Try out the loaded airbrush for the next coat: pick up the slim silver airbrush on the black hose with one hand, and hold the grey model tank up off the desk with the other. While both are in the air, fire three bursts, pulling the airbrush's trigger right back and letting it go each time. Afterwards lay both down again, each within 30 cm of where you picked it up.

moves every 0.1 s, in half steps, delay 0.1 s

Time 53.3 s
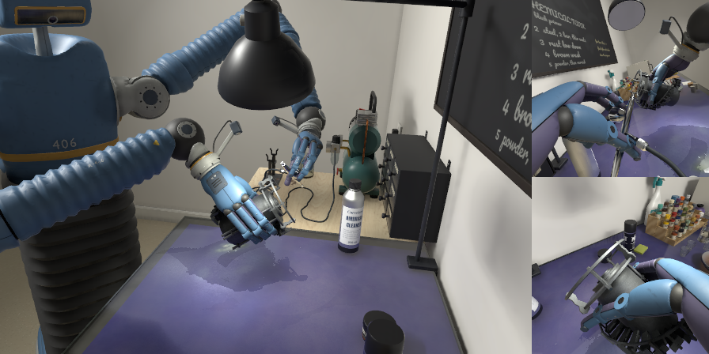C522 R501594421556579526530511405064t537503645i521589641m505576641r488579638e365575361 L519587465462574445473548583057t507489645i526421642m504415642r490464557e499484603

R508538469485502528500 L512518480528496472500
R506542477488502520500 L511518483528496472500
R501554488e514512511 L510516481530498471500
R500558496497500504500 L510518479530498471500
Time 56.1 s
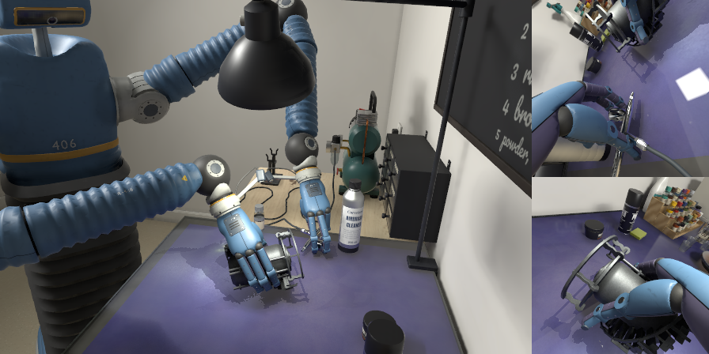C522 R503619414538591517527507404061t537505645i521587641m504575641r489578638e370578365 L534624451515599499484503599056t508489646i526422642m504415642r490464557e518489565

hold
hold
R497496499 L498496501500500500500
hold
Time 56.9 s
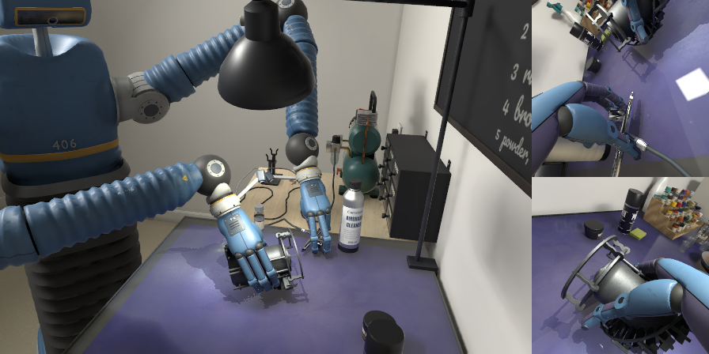C522 R503619413538591517527507404061t537505645i521587641m504575641r489578638e370578365 L534624451514599499484503599055t508488646i527422642m504415642r490464557e518489565

Rt500499501i500500501m500501500 Lt500500501i500500501m500500501
Ri500501500 Lt500501501i500499500m499500500
Rt500499499m500502500r500501500 Lt500501499
Rt500497498i500501500r500502500 Lt500500497m500500499
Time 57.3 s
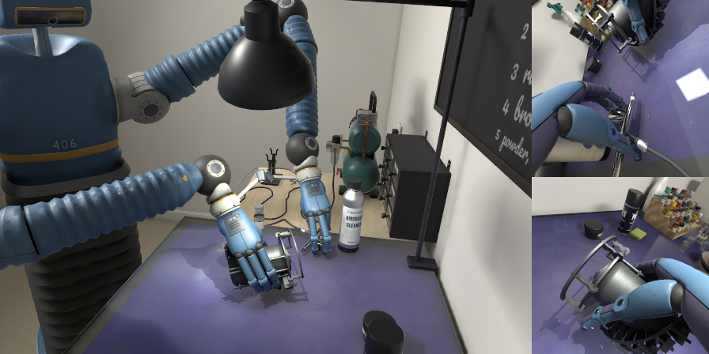C522 R503619413538591517527507404063t537504646i521588641m504575641r489579638e370578365 L534624451514599499484503599059t507490646i527420643m503413643r490464557e518489565

Rt500496497i500503500m500503500r500503500 Lt500504498i500498500m501498500
Rt494489497i500507500m500508500r500508500 Lt500506498i500496500m501496500
Rt490482498i501511501m501515501r500514500 Lt500509498m500496500
Rt483479497i502513500m501520501r500519500 Lt500503498i500498500
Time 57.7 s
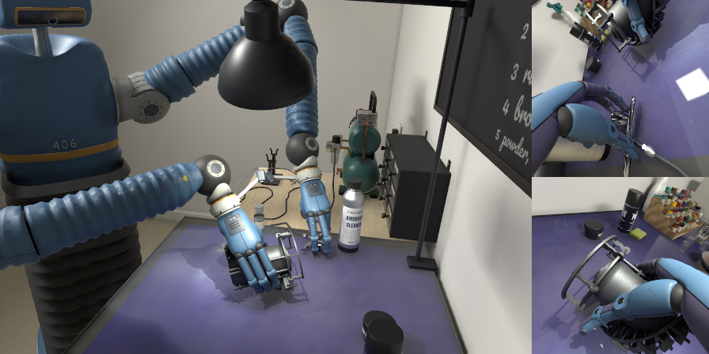C522 R503619413538591517527507404073t536498643i521592641m504579641r489583638e370578365 L534624451514599499484503599065t507494644i527418642m504411643r490464557e518489565

Rt486482497i502511501m501521501r500518500 Lt501502501m500499500r500501502
Rt490489497i501508500m501517500r500515500 Lt504505501i498497500m501498500r500502506
Ri500506500m501512500r500510500 Lt506507501i498493500m502499500r501502506
Rt498498499 Lt506508499i498493500r501502507
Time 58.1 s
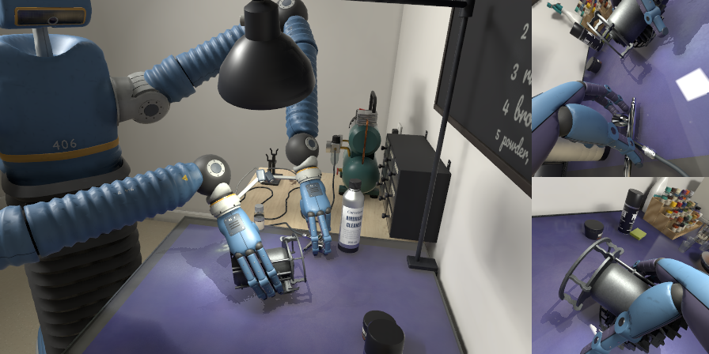C522 R503619413538591517527507404116t518476640i523607642m505605642r489606638e370578365 L534624451514599499484503599072t508499644i526416642m504408642r490465560e518489566

Ri500502500 Lt504509497r501502505
Rt499499500 Lt502511495
Lt501506497
Lt500502501i500499500r500500502
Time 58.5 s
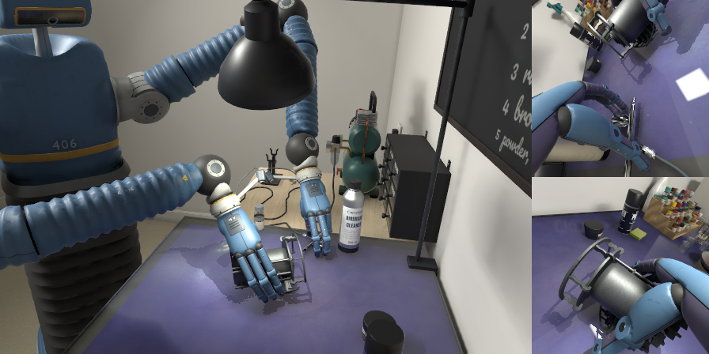C522 R503619413538591517527507404116t516473639i523611642m506611642r489611638e370578365 L534624451514599499484503599088t514511641i524409642m505408642r492468567e518489565

R497494499 L496494500t500500503m501500500
R493482495 L496480500t500499504i499499500r500501502
R487466489 L498462501t500497500
R480448483 L496442502t500498498r500500501
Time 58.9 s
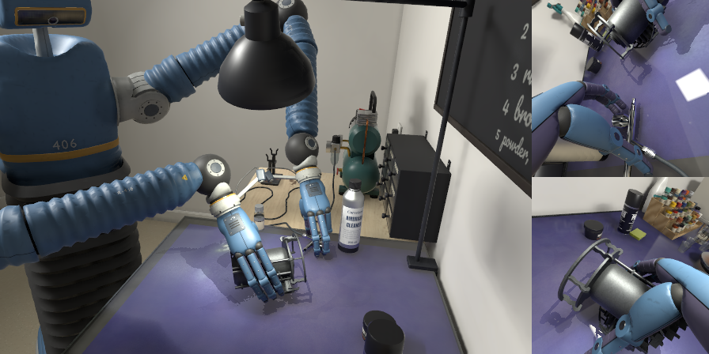C522 R503618413538591517527507404116t516473639i523611642m506611642r489611638e369577364 L533623451514599499484503599089t515512643i524408642m506408642r492468569e518488565

R476438479e485470485 L491428505
R473428478e485462483 L474414516
R471420479e482460482 L458408528
R467410488e485460485 L445404537500500500500
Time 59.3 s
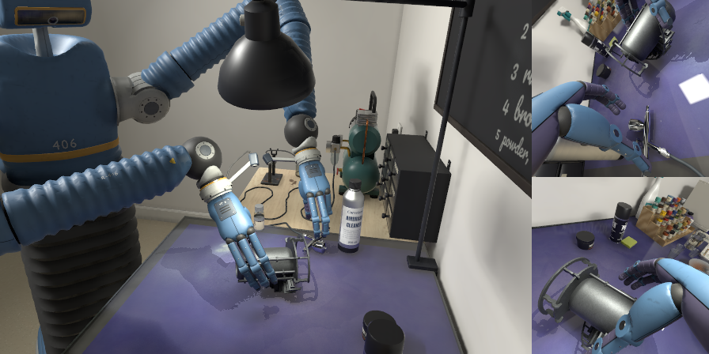C522 R499606409538591517526507404116t516473639i523611642m506611642r489611638e365571361 L532610452515599499484504599088t515510641i523408642m506408642r492468570e508473564

R464400492e485454485 L442404541
R466408495e487458489 L449418536500500500500
R473428496e492468493 L459436526
R486460498e499484498 L476462515
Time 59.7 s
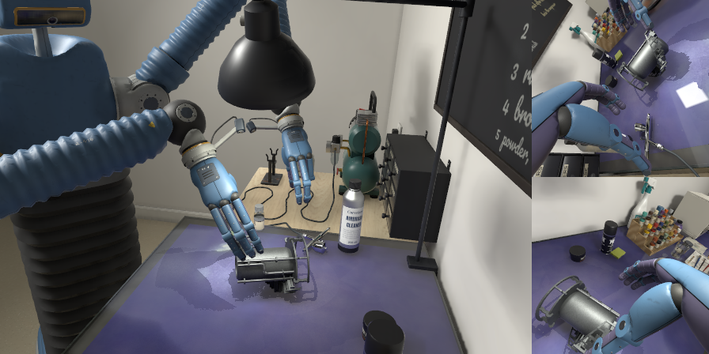C522 R492588406538591517526507404116t516473639i523611642m506611642r489611638e361562357 L521591460515599498484505599087t515510641i523408642m506408642r492468570e488453568

R495484498e502496499
hold
R498496501 L498496501
hold
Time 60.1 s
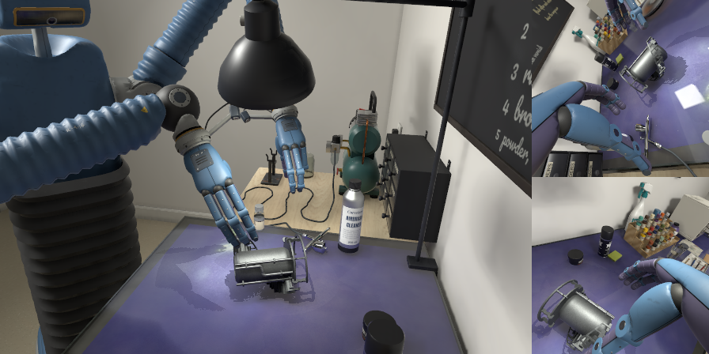C522 R490583406538591517527507404116t516473639i523611642m506611642r489611638e361559357 L518587462514599498484504599087t515510641i523408642m506408642r492468570e481447567

hold
hold
R496498500 L496496500
hold
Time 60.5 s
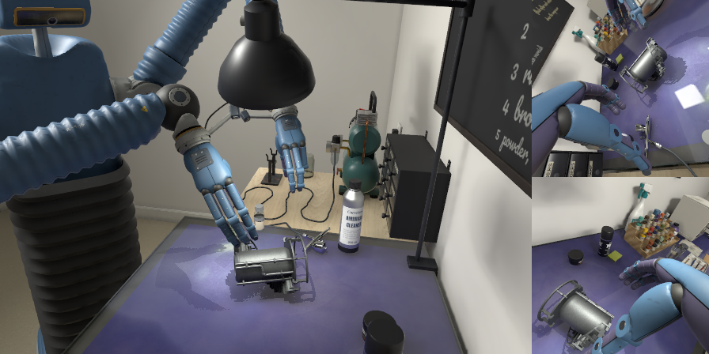C522 R490583406538591517527507404116t516473639i523611642m506611642r489611638e360559357 L518587462515599498484504599087t515510641i523408642m506408642r492468570e480447567

hold
hold
hold
hold
